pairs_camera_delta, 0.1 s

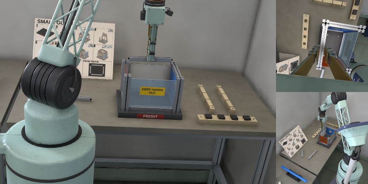R 59 -172 1871, -6 90 43, 9 44 -89, 19. Base. Camera 888, 9 -89 -44

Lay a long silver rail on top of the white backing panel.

position x=-1 y=+2 z=+0 rotation rx=+0.1 ry=+0.0 rz=-0.1 grip=-19 | base forward=+0 left=+0 turn_left=+0.0
